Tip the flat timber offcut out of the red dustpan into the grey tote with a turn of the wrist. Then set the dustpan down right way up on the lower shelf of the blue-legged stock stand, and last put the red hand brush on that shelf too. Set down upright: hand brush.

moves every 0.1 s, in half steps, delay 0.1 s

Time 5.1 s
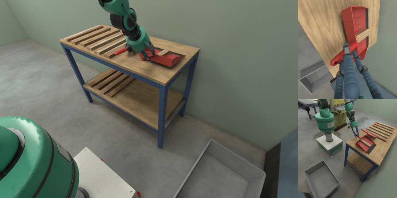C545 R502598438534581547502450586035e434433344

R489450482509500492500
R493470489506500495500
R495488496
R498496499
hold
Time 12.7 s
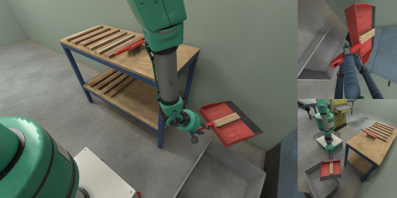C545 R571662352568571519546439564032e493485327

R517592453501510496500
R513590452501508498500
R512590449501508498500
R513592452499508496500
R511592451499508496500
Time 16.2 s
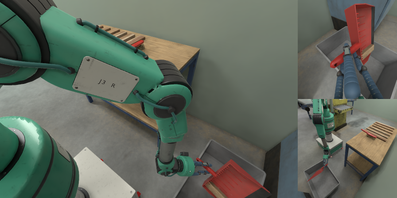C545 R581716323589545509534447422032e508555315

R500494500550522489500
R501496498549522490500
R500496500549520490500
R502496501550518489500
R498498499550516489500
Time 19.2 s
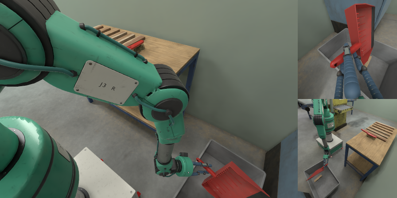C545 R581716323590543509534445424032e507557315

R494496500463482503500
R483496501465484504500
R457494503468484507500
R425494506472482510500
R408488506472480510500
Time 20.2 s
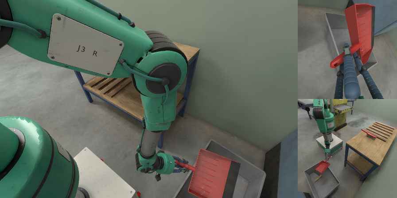C545 R546712324576564512565426483032e504539319

R398490499475476511500
R398490499478476510500
R397490501478474510500
R396488503478474510500
R397488507481472509500
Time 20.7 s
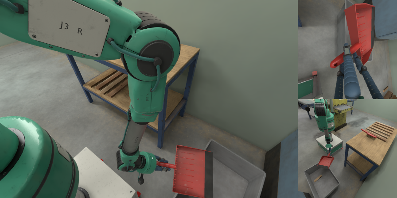C545 R517710324564575514573434517032e499531323

R398490512482472509500
R396490515482470509500
R395488519483470507500
R397488522486470506500
R397488528487468507500
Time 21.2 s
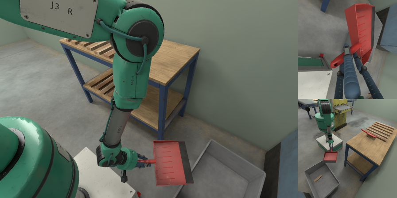C545 R491707328554583516570445545032e492526335

R397488532489468507500
R401486540492468506500
R405488548495470503500
R408490551499472502500
R415490555501474503500
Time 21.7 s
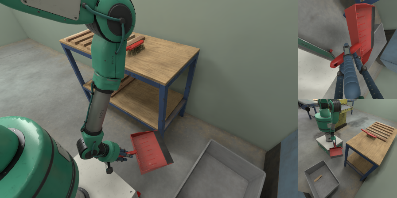C545 R464704338543588522556455570032e474524358

R426490561502474501500
R433490571503474499500
R440490582503470497500
R452492592502466494500
R463494597503466490500
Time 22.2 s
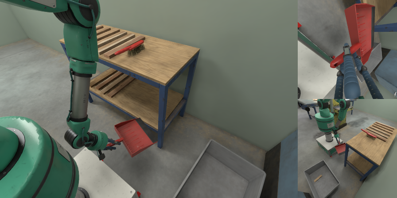C545 R442701358535588532533456583032e445522381

R472494600504466489500
R481494601504468489500
R487496586503474490500
R493498556502484492500
R499496531504492495500
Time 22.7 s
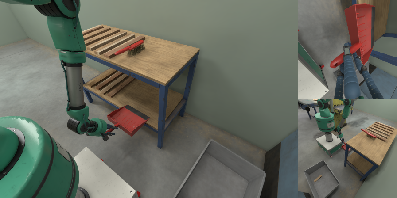C545 R436701383532585542504454589032e426517391

R500496513503496497500
Re507510517
Re507512517
hold
hold
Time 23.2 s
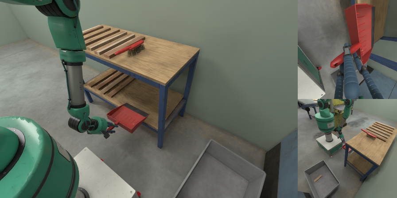C545 R436701385532584544501454589032e425518394

R507500511505500497500
R517500524
R532500546505500497500
R546502567506498495500
R555508578508498496500e540500506
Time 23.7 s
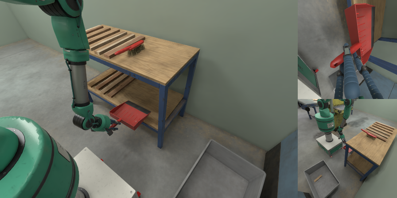C545 R441701393532583546501452588032e428517393

R559510579508500496500
R561512580
R560512582506500495500
R561516580
R562520576505502497500
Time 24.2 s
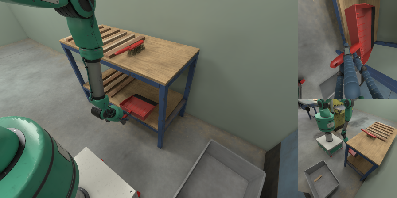C545 R457705415533581548499449586032e438518394

R563520579507502498500
R562522576
R562524574505502497500
R562528574
R563528572503502497500
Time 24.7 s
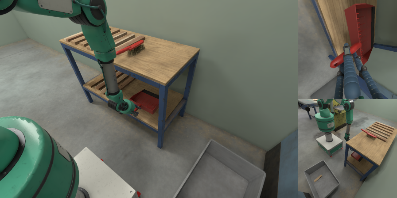C545 R475713436534580549500447585032e446525395

R562528570
R550532560503502499500
R541536549
R531540535503502499500
R520542523500502500500
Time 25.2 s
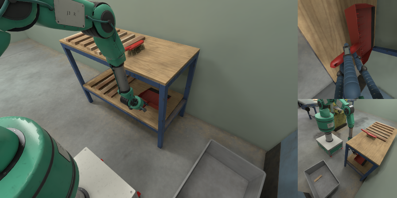C545 R489723453535580549501448585032e452536397

R510536514500500500500
R506528508
R503520503
R502516501
hold
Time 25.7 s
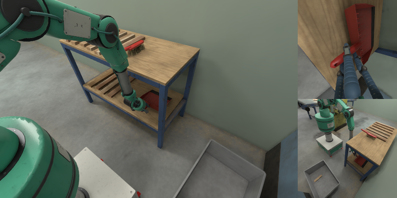C545 R492732456534581547502449586032e453547397

R498500499
R498498499500500500500
hold
hold
R500500500500500500521
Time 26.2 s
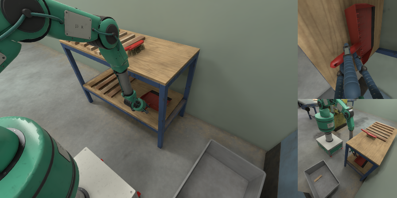C545 R491733456534581547502449586032e453548397

hold
hold
hold
hold
hold
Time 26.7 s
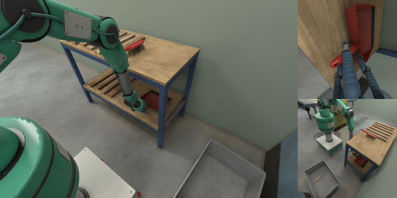C545 R492733456534581547502449586054e453548397

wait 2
R496488492500500500514
R488472484
R479450474
R469432465
R460420460501504503500
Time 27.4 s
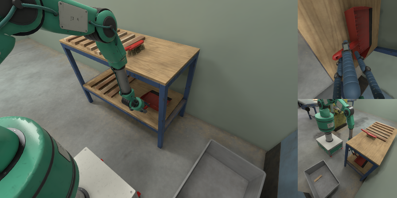C545 R488725452534581548502449586058e453541397

R456418461502510507500
R450418465505516510500
R445416468508522513500
R442416471510524516500
R444416472509526518500
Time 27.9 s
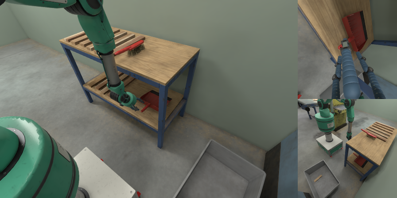C545 R475702442534581547518445581068e445517395

R446414472509528518500
R450412474509528518500
R452412474511528518500
R453412475511528518500
R457414478510528520500
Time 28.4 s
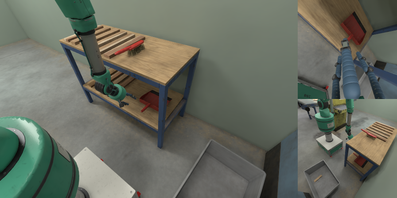C545 R462680435533582547544443569068e433492390

R462414480510530520500
R464416480511530518500
R467416483511528518500
R473418487511528518500
R476418490511530518500
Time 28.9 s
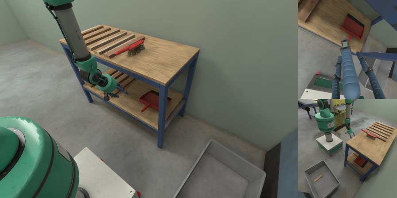C545 R451657429531582547570447547068e423469379

R478422495511530518500
R482422496511530518500
R485422500511530518500
R486424504511528518500
R489426507511528518500
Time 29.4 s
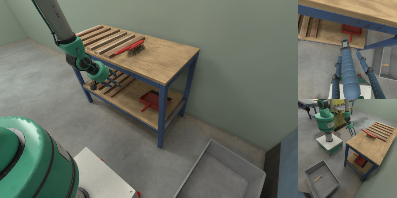C545 R445633427531582548589458516068e415449365

R492426512512530516500
R493428515514530517500
R494430519514528517500
R499430523514528515500
R502434528512528514500
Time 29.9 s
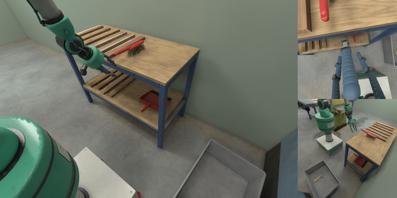C545 R443613431531581550595473486068e409435350

R506436535514530515500
R509438543515530513500
R511440550515528511500
R516442555517528512500
R521448561518528510500
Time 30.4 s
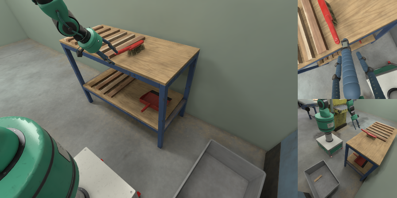C545 R445596442535578552590489457068e405427344

R522456562517524507500
R518470550511518506500
R513480531508512502500
R505492516
hold
